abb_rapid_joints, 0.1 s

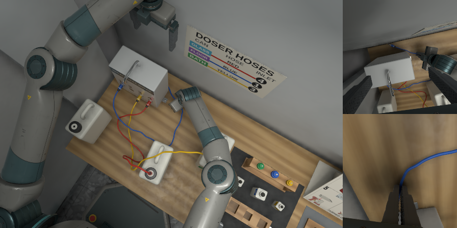R joints 87 -3 -116 54 108 -53 -20, 726 115 821, 8 24 -97, -96 30 0, 5. L joints 111 19 -84 44 -85 113 -153, 753 241 1263, 0 0 -100, 0 -100 0, 128. Torso joints 723. Camera 422 -56 2000, 20 13 -97, 57 -82 0
T_ROB_R: MoveAbsJ [86.6,-3.1,-116.1,53.9,108.2,-52.9,-20.3], vmax, fine, tool0;
T_ROB_R: g_MoveTo 5.0;
T_ROB_L: MoveAbsJ [111.1,19.2,-84.0,44.0,-85.0,113.0,-153.1], vmax, fine, tool0;
T_ROB_L: g_MoveTo 128.0;
Set_torso [722.7];

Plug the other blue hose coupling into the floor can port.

T_ROB_R: MoveAbsJ [86.0,0.4,-113.3,54.1,109.1,-55.9,-33.2], vmax, fine, tool0;
T_ROB_R: g_MoveTo 0.3;
